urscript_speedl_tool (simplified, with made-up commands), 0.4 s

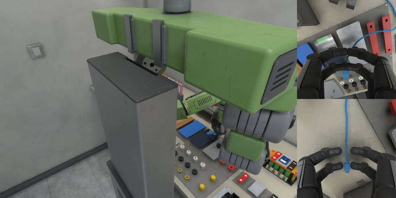R 488 746 715, 0 100 -1, -100 0 4, 15, tips 18 -16 130, 18 15 130, -18 15 130, -18 -15 130. L 327 659 685, 0 100 0, 19 0 -98, 0, tips 18 6 131, 18 -4 131, -18 -7 131, -18 6 131. Base. Camera 1557, -3 54 84, 100 5 0

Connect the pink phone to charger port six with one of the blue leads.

right: speedl(in_tool([-0.002, 0.000, 0.021, 0.00, 0.00, 0.00]), a=5)
right: rq_move(225)
right: set_thumb([0.000, 0.000, 0.000])
right: set_index([0.000, 0.000, 0.000])
right: set_middle([0.000, 0.000, 0.000])
right: set_ring([0.000, 0.000, 0.000])
left: speedl(in_tool([0.000, -0.001, 0.000, 0.00, 0.00, 0.00]), a=5)
left: rq_move(255)
left: set_thumb([0.000, 0.000, 0.000])
left: set_index([0.000, 0.000, 0.000])
left: set_middle([0.000, 0.000, 0.000])
left: set_ring([0.000, 0.000, 0.000])
set_base([0.000, 0.000, 0.000])
